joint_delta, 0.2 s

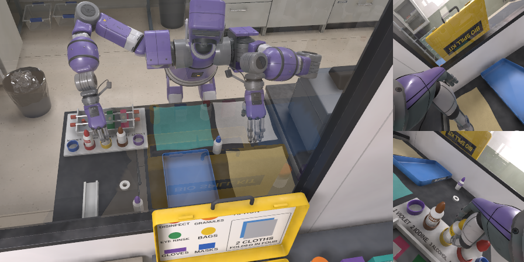R joints 83 127 -61 127 115 -29 -13, 372 -433 81, 4 2 -100, 98 17 4, 28, tips 15 24 124, 24 67 126, 6 67 126, -10 43 56. L joints 149 36 -77 105 79 -97 67, 546 88 262, 0 0 -100, -100 0 0, 96, tips 15 12 123, 21 -106 124, 4 -106 125, -13 -107 122. Torso joints 238. Base. Camera 1295 -255 1169, -63 14 -76, 16 99 5

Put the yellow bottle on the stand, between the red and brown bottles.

R495496493501492511502485t502513497i499492498m500494498r500500500
